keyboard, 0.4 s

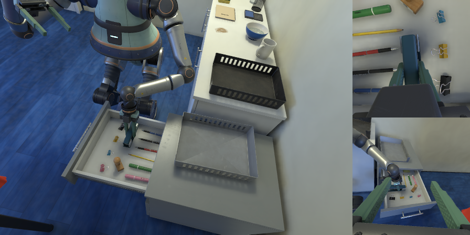R -382 380 616, 73 41 -54, -49 -23 -84, 80. L -136 807 454, 1 94 -34, -97 9 21, 26. Camera 1343, 10 81 58, 99 -12 0

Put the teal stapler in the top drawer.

L> f11 x26
